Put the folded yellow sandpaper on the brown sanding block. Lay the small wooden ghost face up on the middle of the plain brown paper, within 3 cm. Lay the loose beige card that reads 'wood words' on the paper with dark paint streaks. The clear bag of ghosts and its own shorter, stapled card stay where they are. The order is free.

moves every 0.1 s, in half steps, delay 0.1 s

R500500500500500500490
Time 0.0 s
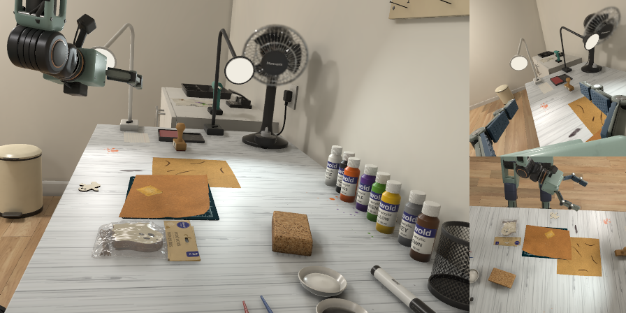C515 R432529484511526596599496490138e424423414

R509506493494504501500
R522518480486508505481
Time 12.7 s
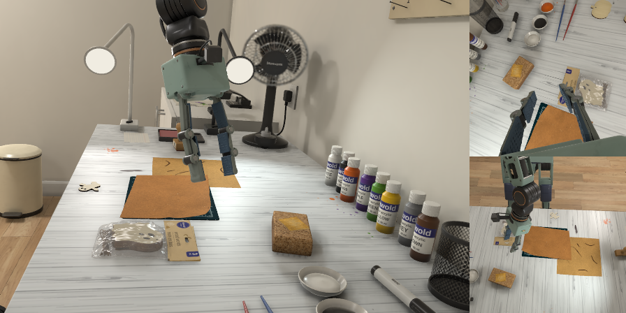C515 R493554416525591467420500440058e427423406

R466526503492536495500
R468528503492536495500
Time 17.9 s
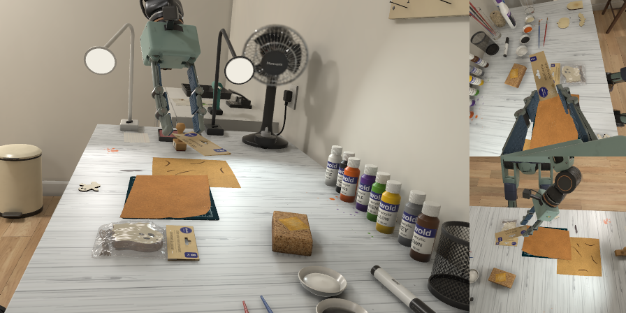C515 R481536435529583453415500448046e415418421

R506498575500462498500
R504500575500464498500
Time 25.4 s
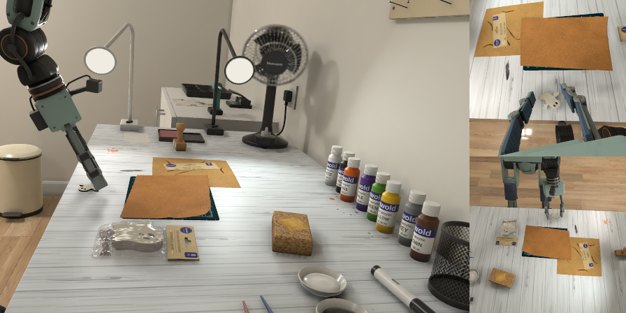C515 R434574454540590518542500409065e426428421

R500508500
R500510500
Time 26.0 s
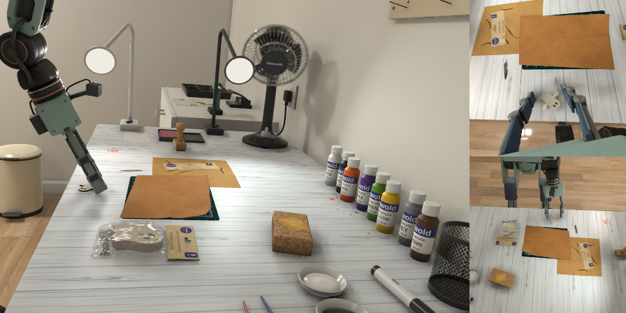C515 R434575454540590518542500409065e427429421

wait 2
R500500500500500500490
R500500500500500500486
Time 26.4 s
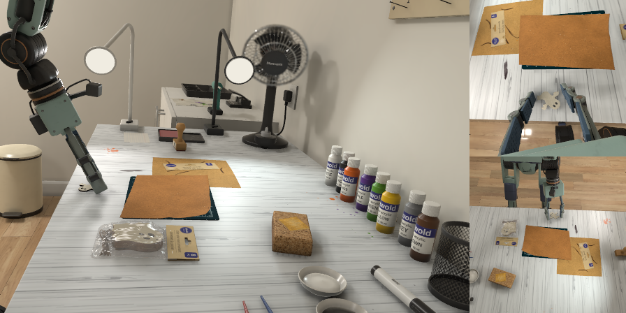C515 R434575454540590518542500409064e427429422

hold
hold
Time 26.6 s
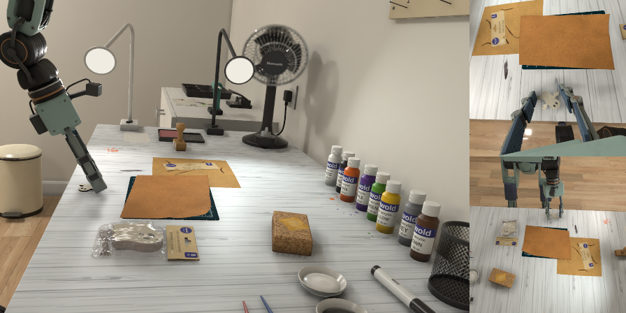C515 R434575454540590519542500409053e427429421

hold
R500496500
R500488500
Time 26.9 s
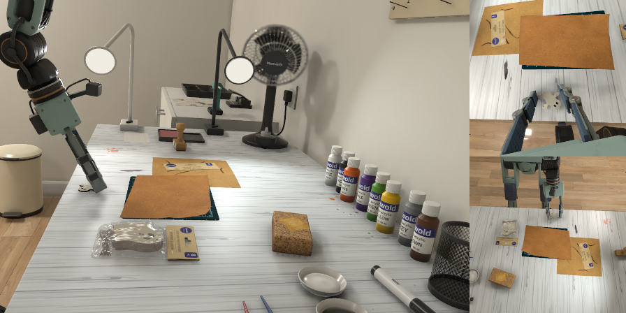C515 R434575454540590518542500409053e427428421

R500476500
R502468500
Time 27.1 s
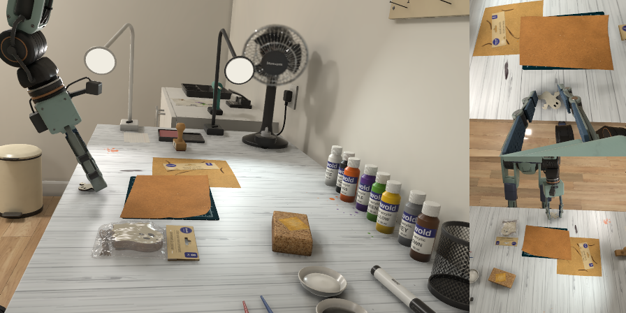C515 R434573454540590518542500409053e424426420

R502478502
R502492502
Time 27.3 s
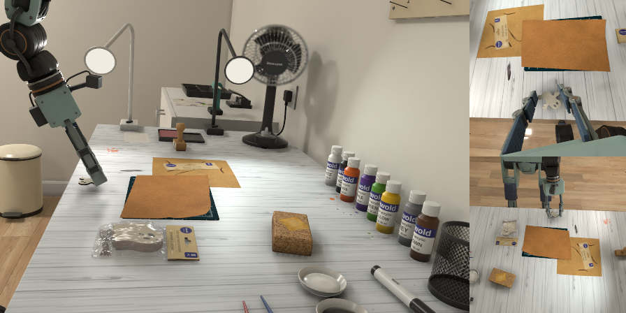C515 R435570454540590519542500409053e422422419

hold
hold
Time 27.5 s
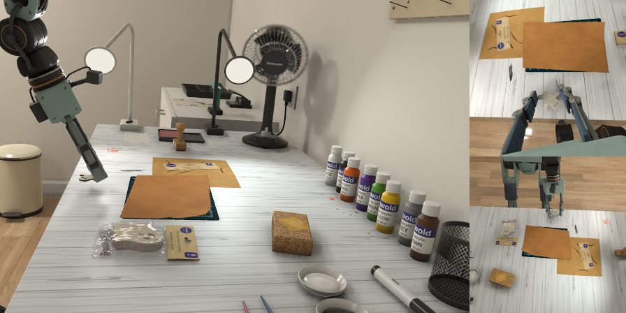C515 R435569455540590518542500409053e421422419

hold
hold
R524480498500496500500
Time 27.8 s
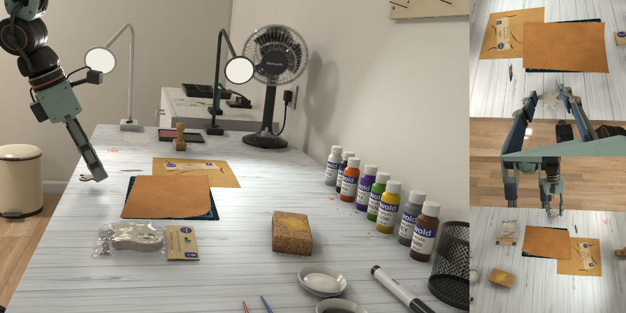C515 R435569455540590518542500409053e421422419

R554462499500490500500
R582464499500484500500
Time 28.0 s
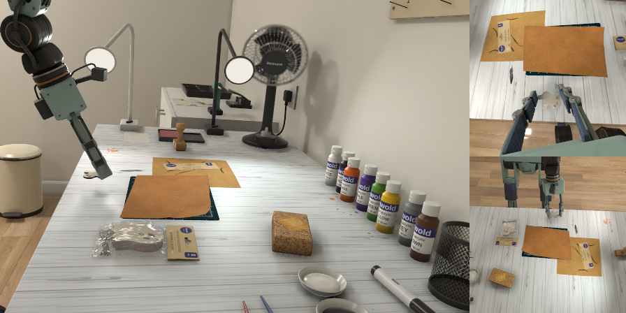C515 R440565454539590520545500411053e418418415

R602478503500480498500
R610492501500480498500
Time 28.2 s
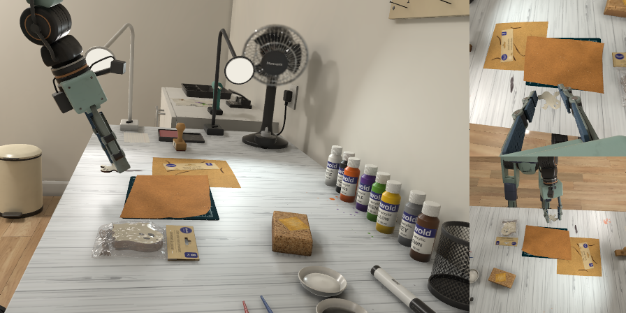C515 R451563455538590523552500415053e418417410

R608504499500480498500
R600520500502480498500
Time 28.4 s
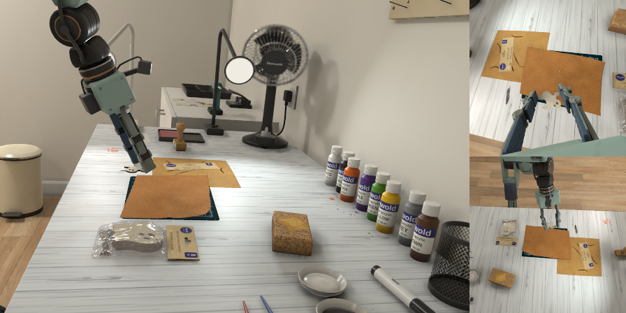C515 R463563455536590526558500419053e421419407

R586534499502484498500
R556542499500490498500
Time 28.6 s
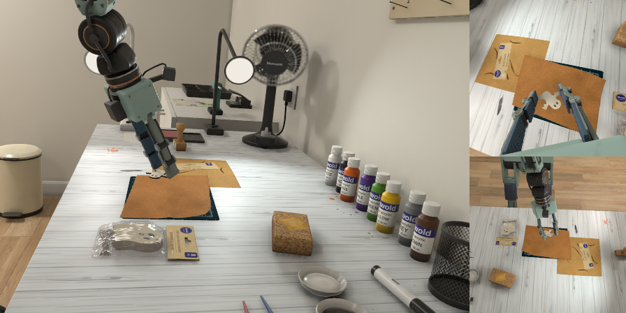C515 R473567455535589529564500423053e428424404

R528540502
R510524501
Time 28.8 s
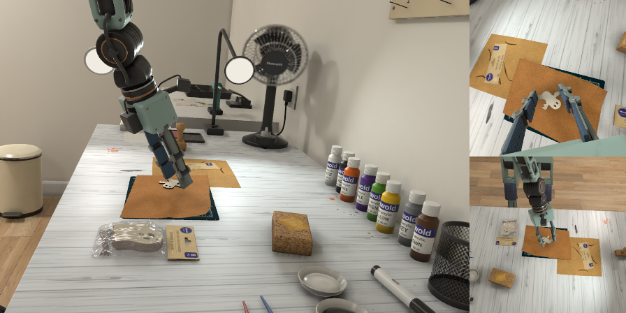C515 R476571455534589529565500424053e432429404

hold
hold
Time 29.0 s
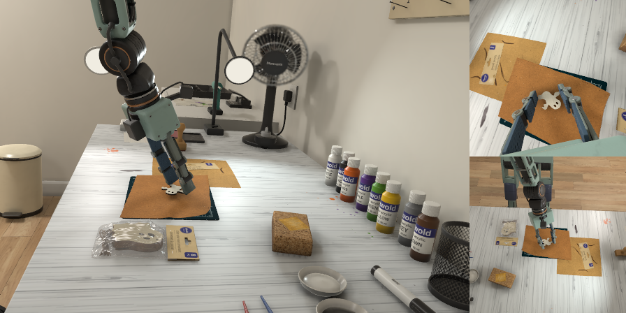C515 R477572455535589529565500424053e433429403

hold
hold
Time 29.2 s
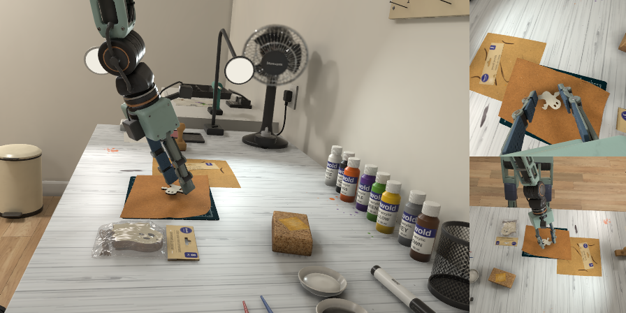C515 R477572455535589529565500424053e433429403

hold
R500502502
R500504502
R500508500
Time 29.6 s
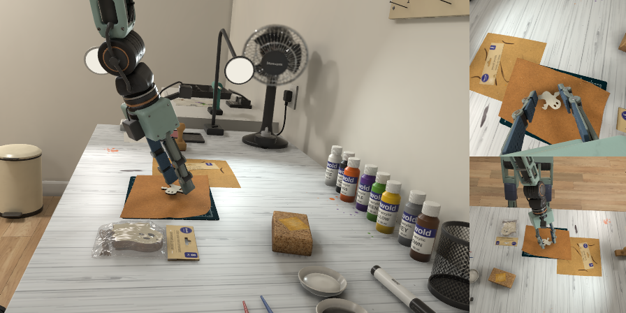C515 R477573455535589529565500424053e433430403

R500510500
R500510500
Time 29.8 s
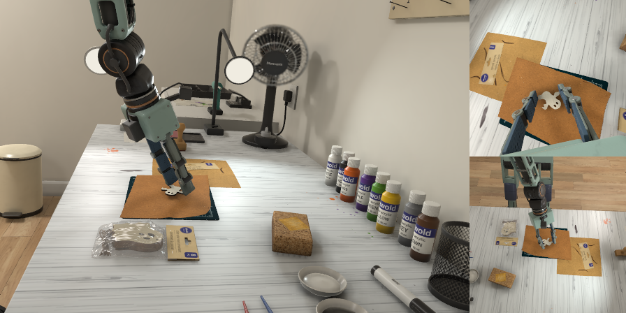C515 R477574455535589529565500424053e434431403

R500510500
R500510500
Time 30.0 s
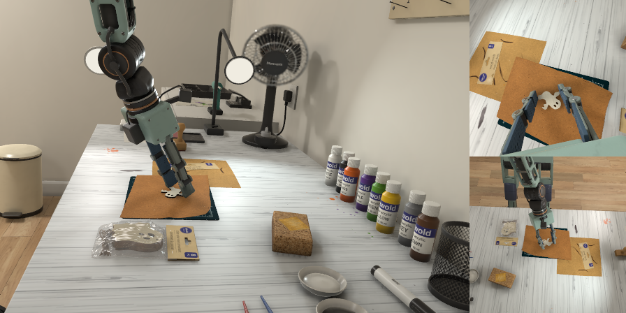C515 R477575455535589529565500424053e435431403

R500500500
hold
